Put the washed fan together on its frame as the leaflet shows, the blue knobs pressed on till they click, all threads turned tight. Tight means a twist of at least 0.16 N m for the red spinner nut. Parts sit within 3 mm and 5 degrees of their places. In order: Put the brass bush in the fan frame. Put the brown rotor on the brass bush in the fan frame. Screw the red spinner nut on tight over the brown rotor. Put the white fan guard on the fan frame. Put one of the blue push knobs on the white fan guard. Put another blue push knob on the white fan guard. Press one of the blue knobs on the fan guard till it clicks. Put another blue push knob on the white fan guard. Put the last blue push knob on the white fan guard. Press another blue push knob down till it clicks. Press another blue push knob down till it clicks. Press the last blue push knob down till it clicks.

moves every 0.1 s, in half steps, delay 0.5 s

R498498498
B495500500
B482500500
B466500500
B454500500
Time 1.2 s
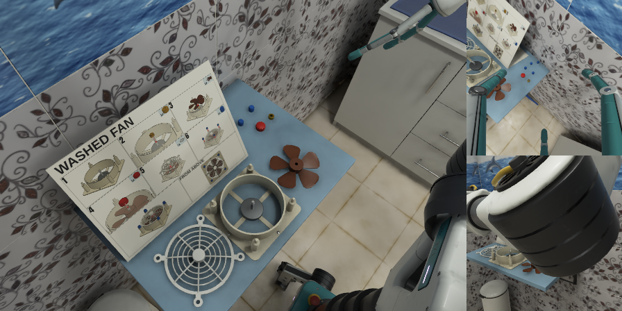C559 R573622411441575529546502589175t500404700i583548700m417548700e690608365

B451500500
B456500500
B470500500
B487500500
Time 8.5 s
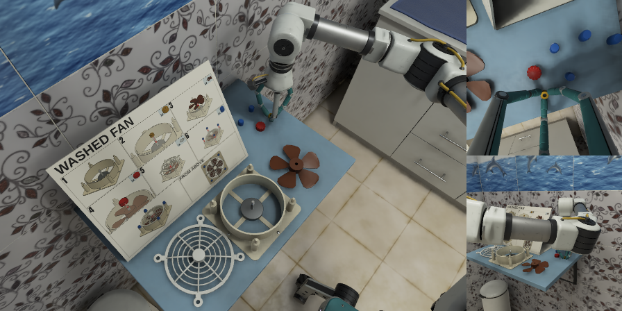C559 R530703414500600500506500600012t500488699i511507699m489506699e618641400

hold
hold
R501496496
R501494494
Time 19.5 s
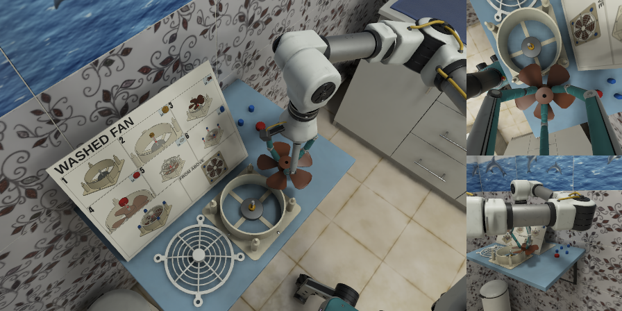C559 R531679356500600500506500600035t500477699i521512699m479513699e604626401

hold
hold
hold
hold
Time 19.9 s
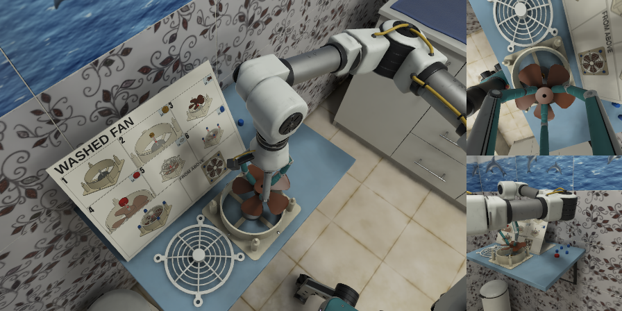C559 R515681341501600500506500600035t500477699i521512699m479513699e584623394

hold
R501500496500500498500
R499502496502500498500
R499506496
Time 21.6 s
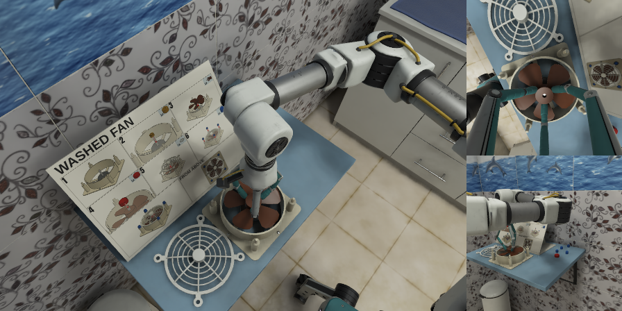C559 R512690337501600501506499600035t500477699i520513699m478512699e580627392

hold
Ri492494497m509495497
hold
R501498496
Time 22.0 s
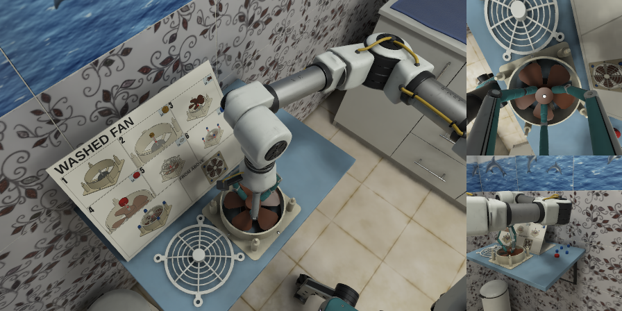C559 R512692337501600501506499600035t500477699i520513699m478512699e580628392

hold
hold
hold
R500500498500500498500t500504499i495497499m505497499
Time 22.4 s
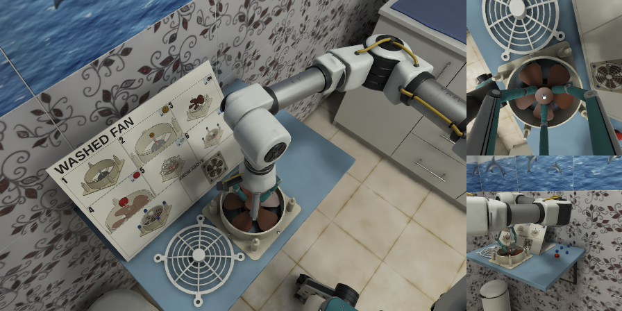C559 R512694337501600501506499600035t500476699i520512699m478512699e581629392

Rt500501500i499500500m501499500
Rt500499500i501500500m499500500
R500498498500500500500t500498500i501501500m499501500
Rt500498500i502501500m498501500
R500496498t500497500i502501500m498501500
R503484496500494500500t500493500i506503500m495503500
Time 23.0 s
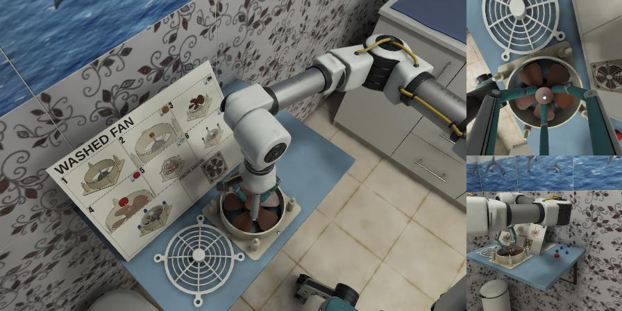C559 R512694337501600501506499600035t500476699i521512699m479512699e580629392

R502468500500488500500t500493500m495503500
R508448512500480500500
R513436531500474500500i502501500
R524442559500470502500
R535456588500468500500
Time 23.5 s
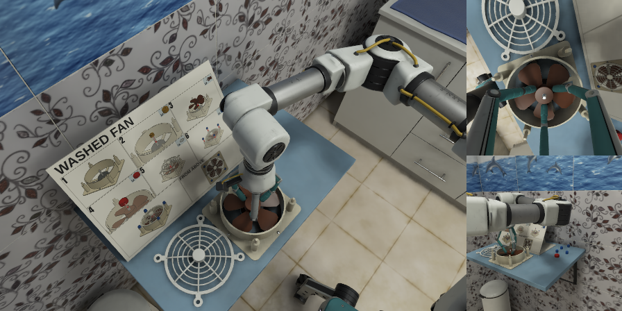C559 R512694337501600501506499600042t500473699i524514699m476514699e580629391

R543480610500466500500
R545498620500466500500
R542512624500466500500
R536520627500468500500
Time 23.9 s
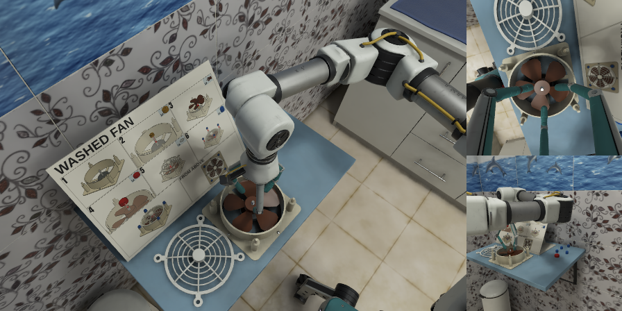C559 R513686340501600501495499600053t500467699i529516699m471517699e582626393

R521524628500468500500
R507526629500466500500
R496528630500466500500
R493530627502466500500
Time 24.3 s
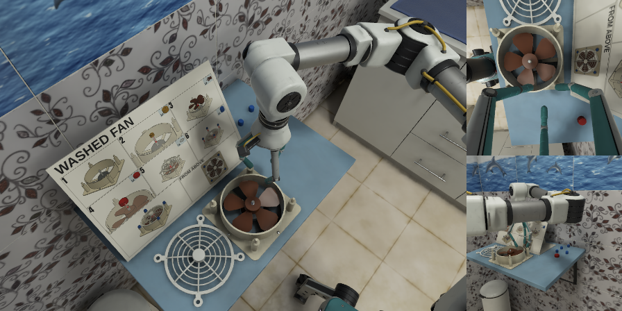C559 R520683359500600500475500597054t500467699i529516699m471517699e595623398

R493534617502466500500
R493538602502468500500
R495540572502472502500
R496536542502478502500
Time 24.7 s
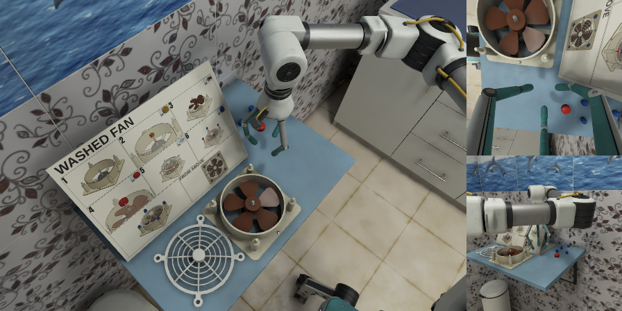C559 R523687380500600499458501591054t500467699i529516699m471517699e608625402

R499524518
R499510504502494500500
hold
hold
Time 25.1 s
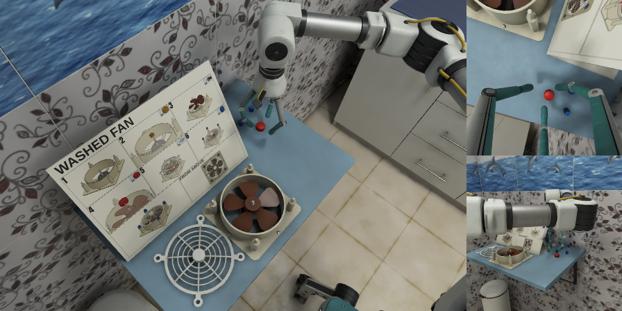C559 R522694400501600499441501581054t500467699i529516699m471517699e610626402

hold
R501510496t500505500i496498500m504498500
R501520496
R501528496m504498500
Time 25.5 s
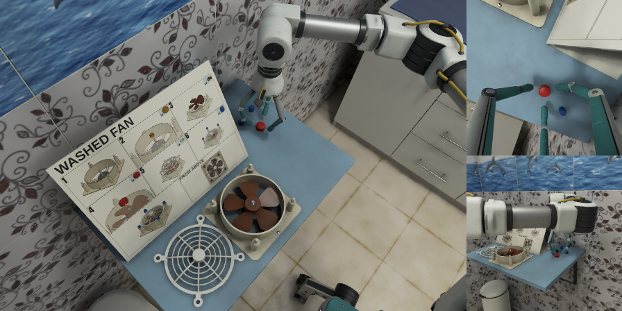C559 R521698404500600500435500576054t500467699i529516699m471517699e611628402

R498524498t500504500i496498500m504498500
Rt500504500m504497500
R500506498t500504500i496498500m504497500
Rt500504500i497498500m504498500
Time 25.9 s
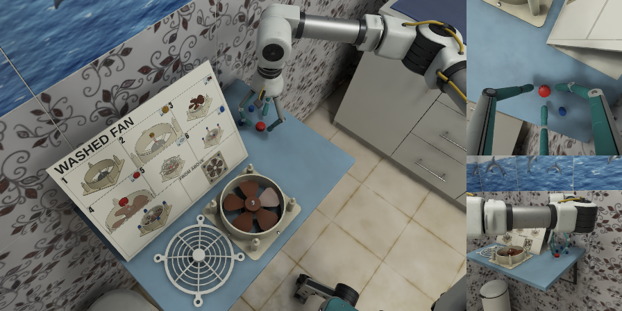C559 R521699404500600500435500576049t500469699i527516699m473516699e611628402

Rt500504500i497498500m504498500
Rt500504500i497498500m504498500
Rt500504500i497498500m504498500
Rt500504500i497498500m504498500
